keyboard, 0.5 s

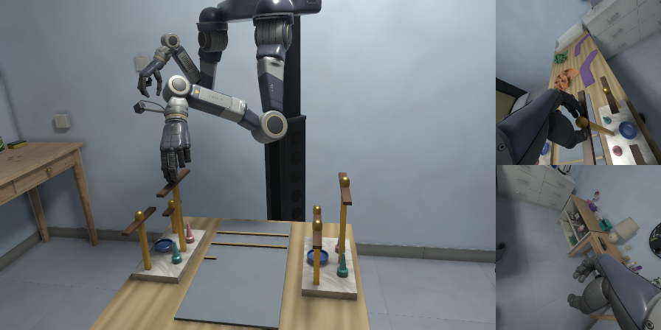R -419 211 1530, 0 100 0, -84 0 -54, 30, tips 15 24 125, 24 70 126, 7 69 125, -10 40 66, -21 39 59. L -219 340 892, 0 100 0, -4 0 100, 28, tips 15 -25 125, 24 -68 125, 6 -68 126, -10 -41 66, -21 -39 60. Base. Camera 605, -2 34 94, 100 5 0

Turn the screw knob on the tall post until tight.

R> x1 L> x13 thumb 0 -7 0 index 0 6 0 middle 0 8 0
